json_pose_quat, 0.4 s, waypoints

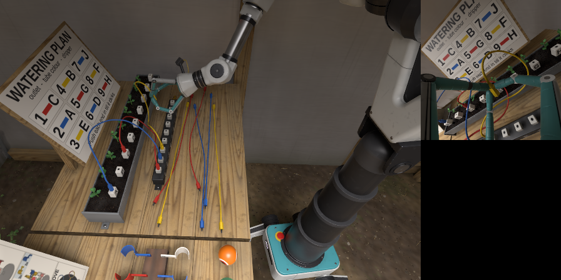R 627 -404 191, 92 -6 -39, -39 -30 -87, 8, tips 0 -9 164, 12 7 167, -8 2 165. Base. Camera 473 331 786, -8 -65 -76, -99 11 1
{"arm": {"position": [0.627, -0.404, 0.191], "rotation": [0.307, -0.661, 0.506, -0.462], "gripper": 0.008, "thumb": [0.000, -0.009, 0.164], "index": [0.012, 0.007, 0.167], "middle": [-0.008, 0.002, 0.165]}, "base": [0.000, 0.000, 0.000]}

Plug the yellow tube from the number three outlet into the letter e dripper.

{"arm": {"position": [0.698, -0.397, 0.151], "rotation": [0.265, -0.627, 0.494, -0.541], "gripper": 0.000, "thumb": [0.000, -0.005, 0.162], "index": [0.002, 0.001, 0.162], "middle": [-0.001, 0.001, 0.161]}}
